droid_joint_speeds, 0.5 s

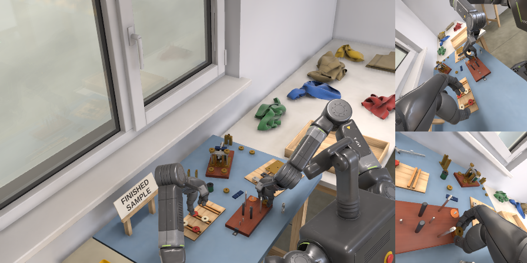R joints 135 21 -110 129 79 -86 125, 419 -61 34, 0 1 -100, 94 -33 0, 18, tips 15 30 124, 23 63 125, 6 62 125, -10 41 57, -22 41 52. L joints 106 60 -57 97 119 -95 -27, 451 256 190, 0 0 -100, -25 97 0, 39, tips 15 -20 125, 24 -74 125, 7 -74 126, -10 -40 66, -22 -39 59. Torso joints 160. Base. Camera -361 931 1167, 64 -54 -54, -67 -75 -4

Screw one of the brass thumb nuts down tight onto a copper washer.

[-0.04, -0.27, -0.01, -0.33, 0.45, -0.32, 0.68, 0.78, -0.005, -0.028, 0.007, 0.002, 0.012, 0.002, 0.000, 0.013, 0.003, 0.003, 0.000, 0.003, -0.001, -0.002, 0.002, 0.00, 0.00, 0.00, 0.00, 0.00, 0.00, 0.00, 0.59, 0.000, 0.000, 0.000, 0.000, 0.000, 0.000, 0.000, 0.000, 0.000, 0.000, 0.000, 0.000, 0.000, 0.000, 0.000, 0.001, 0.000, 0.000, 0.000]
